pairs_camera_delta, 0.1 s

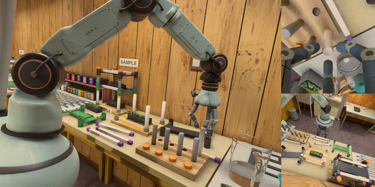R 255 131 704, -8 98 20, 99 11 -13, 33, tips 0 -24 147, 21 12 147, -21 12 146. Base. Camera 401, 8 -98 -19

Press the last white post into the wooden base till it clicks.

position x=-2 y=+18 z=+4 rotation rx=-0.1 ry=+0.1 rz=-0.1 grip=-1 thumb thumb_x=+0 thumb_y=+0 thumb_z=+0 index index_x=+0 index_y=+0 index_z=+0 middle middle_x=+0 middle_y=+0 middle_z=+0 | base forward=+0 left=+0 turn_left=+0.0
